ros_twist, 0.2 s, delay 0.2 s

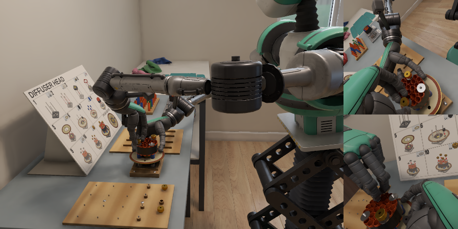R 526 92 878, 2 86 -50, 100 -2 2, 47, tips 17 4 125, 15 88 125, 6 44 74, -10 40 66, -21 39 59. L 547 135 930, -1 1 -100, 27 96 1, 14, tips 16 -33 124, 24 -63 124, 6 -60 124, -10 -43 56, -22 -42 51. Base. Camera 375 927 1296, 8 -94 -34, -100 -8 -2

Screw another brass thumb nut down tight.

right_twist: {linear: {x: 0.000, y: 0.000, z: 0.000}, angular: {x: 0.00, y: 0.00, z: 0.00}}
right_gripper: {position: 0.046}
right_thumb: {thumb_x: 0.000, thumb_y: 0.000, thumb_z: 0.000}
right_index: {index_x: 0.000, index_y: 0.000, index_z: 0.000}
right_middle: {middle_x: 0.000, middle_y: 0.000, middle_z: 0.000}
right_ring: {ring_x: 0.000, ring_y: 0.000, ring_z: 0.000}
right_little: {little_x: 0.000, little_y: 0.000, little_z: 0.000}
left_twist: {linear: {x: 0.000, y: 0.000, z: 0.000}, angular: {x: 0.00, y: 0.00, z: 1.59}}
left_gripper: {position: 0.019}
left_thumb: {thumb_x: 0.000, thumb_y: 0.000, thumb_z: 0.000}
left_index: {index_x: 0.000, index_y: 0.000, index_z: 0.000}
left_middle: {middle_x: 0.000, middle_y: 0.000, middle_z: 0.000}
left_ring: {ring_x: 0.000, ring_y: 0.003, ring_z: 0.022}
left_little: {little_x: 0.004, little_y: 0.010, little_z: 0.014}
cmd_vel: {linear: {x: 0.000, y: 0.000}, angular: {z: 0.00}}
